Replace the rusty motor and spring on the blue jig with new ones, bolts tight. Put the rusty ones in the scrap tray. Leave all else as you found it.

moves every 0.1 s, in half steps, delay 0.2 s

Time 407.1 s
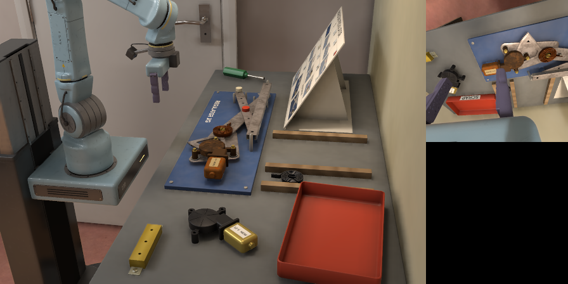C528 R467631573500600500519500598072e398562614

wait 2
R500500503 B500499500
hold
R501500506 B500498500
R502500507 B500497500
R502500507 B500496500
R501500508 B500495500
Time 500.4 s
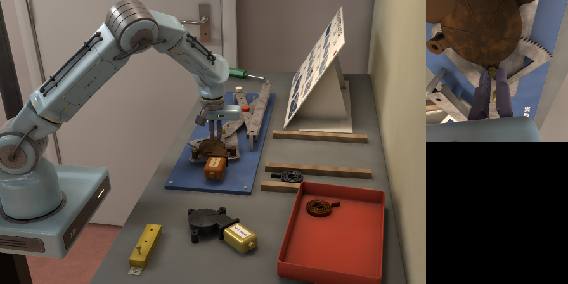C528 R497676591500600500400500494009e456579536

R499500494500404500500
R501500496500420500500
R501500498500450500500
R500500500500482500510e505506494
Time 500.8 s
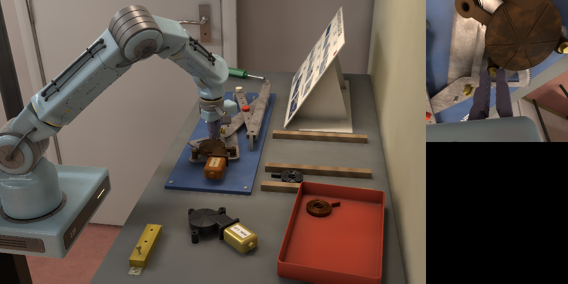C528 R496676590500600500431500428009e459581532

R500500500498498499503
R500500500500504500500
R499500502500540500500
R499500504500582500500
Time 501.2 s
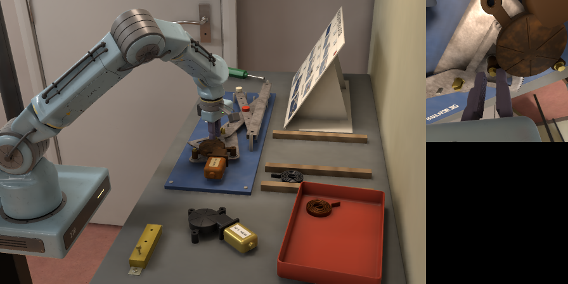C528 R496676590500600500443500418015e459581531

R498500506500602500500
R501500506500606500500
R503500505500608500500e489490524
R503498505500606500500
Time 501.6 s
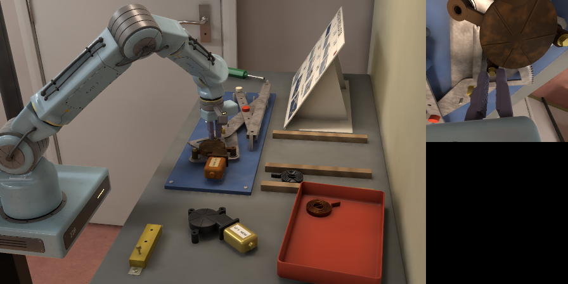C528 R496676591500600500406500466012e456578536

R505500504500606500500
R503500505500606500500
R506500502500606500500
R508500499500600500500
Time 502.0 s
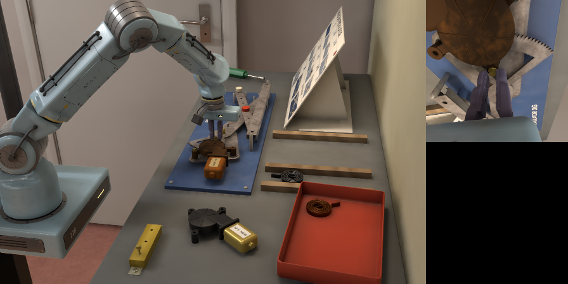C528 R497676592500600500410500544012e454576542

R506500499500572500500
R503500500500540500488
R501500498500518500500
hold
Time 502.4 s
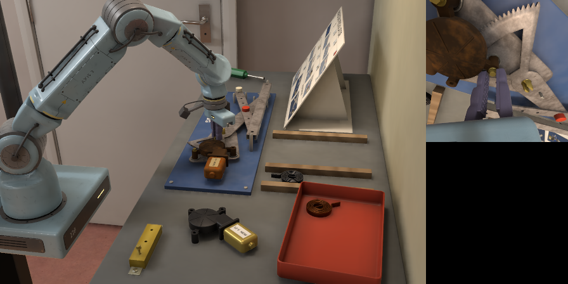C528 R498676592500600500451500587012e452575546

hold
hold
hold
hold
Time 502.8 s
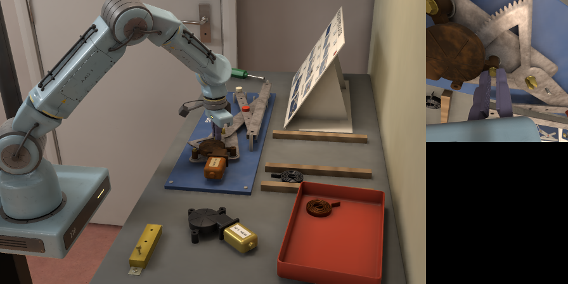C528 R498676592500600500458500591009e451575547

hold
R497500500500452500500
R496500499500404500500e515510471
R496500499500390500500
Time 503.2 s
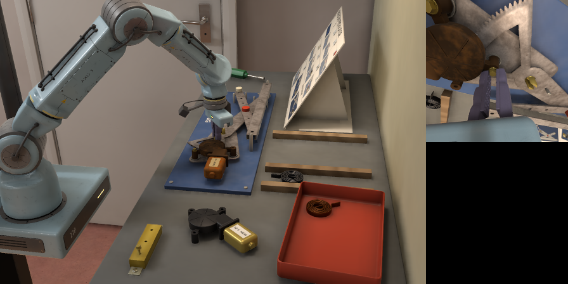C528 R498676592500600500445500584009e452575546

R496500499500390500500
R497500498500390500500
R497500498500390500500
R498500496500392500500
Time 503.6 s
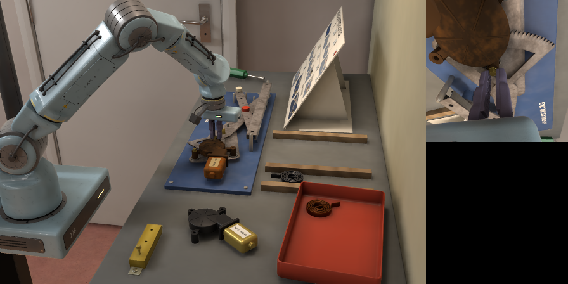C528 R497676591499600500401499515009e455578539

R498500496500394500500e516516470
R499500494500398500500
R501500496500408500500
R500500497498434499500
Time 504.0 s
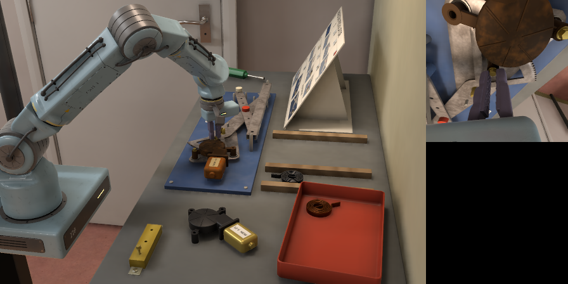C528 R496676590499600500421500439009e458581533

R500500500498468499500
R500500500500492500510
R500500500500500500503
R499500502498520499500
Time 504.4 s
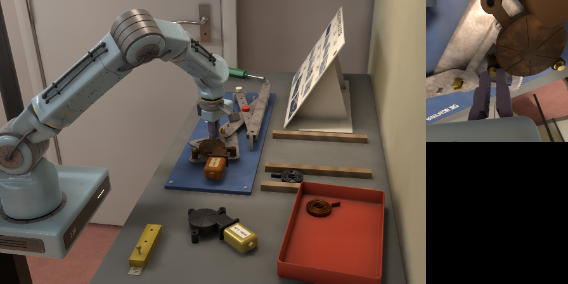C528 R496676590499600500443500418010e459582531

R498500503498562499500
R499500504500594500500
R501500506501606498500e490488520
R502500507500608500500
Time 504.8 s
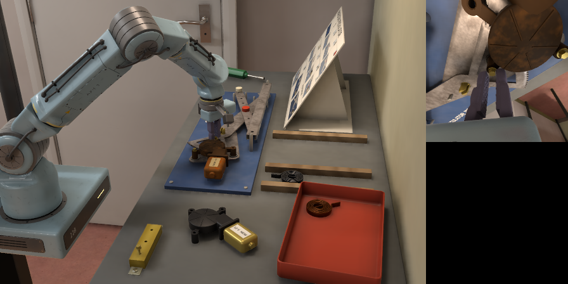C528 R496676590500600500415500447012e457580534

R503500505500606500500
R503500505500604500500
R505500504500604500500
R506500502500606500500
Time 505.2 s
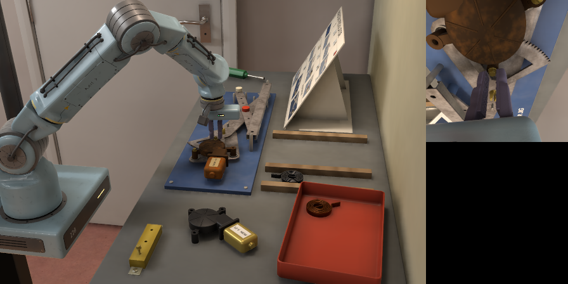C528 R497676591500600500401500515012e456578538

R507500501500606500500
R506500499500590500500
R504500498500558500500
R504500498500528500488
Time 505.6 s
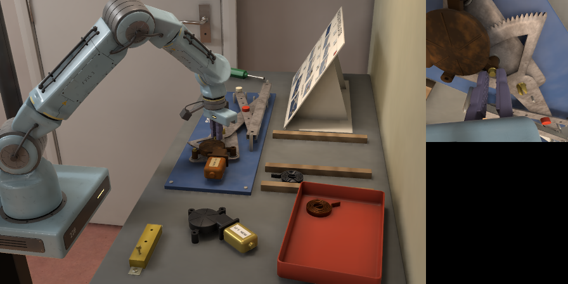C528 R498676592499600500441500581012e453576544

hold
hold
hold
hold
